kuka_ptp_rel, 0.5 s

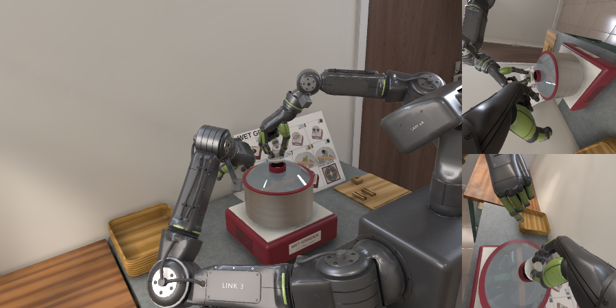R joints 125 19 -107 72 127 -61 -5, 535 1 301, -4 -3 -100, 57 82 -5, 13, tips 15 31 125, 24 58 125, 6 61 125, -10 43 56, -22 42 51. L joints 74 45 -32 110 84 -84 -48, 504 169 301, 68 1 -74, -1 100 0, 41, tips 15 -9 124, 15 -85 125, 6 -43 74, -10 -41 66, -21 -39 60. Torso joints 313. Base. Camera -290 590 748, 81 -43 -40, -50 -86 -8

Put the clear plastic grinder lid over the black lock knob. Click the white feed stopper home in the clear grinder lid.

R: PTP_REL {A1 0.06, A2 0.29, A3 -0.01, A4 0.38, A5 -0.08, A6 0.06, A7 0.08}
R: GRIP(0.0)
L: PTP_REL {A1 0.00, A2 -0.21, A3 -0.16, A4 0.16, A5 -0.25, A6 0.06, A7 0.28}
L: GRIP(40.3)
